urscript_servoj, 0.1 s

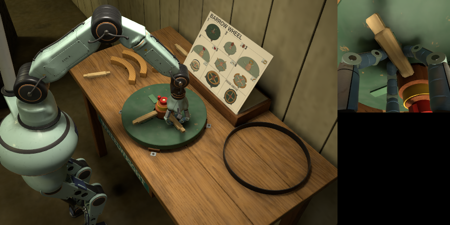R joints 27 42 92 4 42 -151, 465 -244 69, -4 1 -100, -52 86 3, 23, tips 0 -19 145, 22 12 146, -13 3 143. Torso joints 292. Base. Camera -122 -1095 1207, 37 58 -73, 84 -54 0
servoj([0.4634, 0.7282, 1.6136, 0.0714, 0.7329, -2.6292])
rq_move(214)
set_thumb([0.000, -0.019, 0.145])
set_index([0.022, 0.012, 0.146])
set_middle([-0.013, 0.003, 0.143])
set_torso([0.292])
set_base([0.000, 0.000, 0.0000])

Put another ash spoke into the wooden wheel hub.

servoj([0.4638, 0.7296, 1.6146, 0.0756, 0.7312, -2.6317])
rq_move(215)
set_thumb([0.000, -0.021, 0.145])
set_index([0.024, 0.013, 0.146])
set_middle([-0.014, 0.004, 0.143])
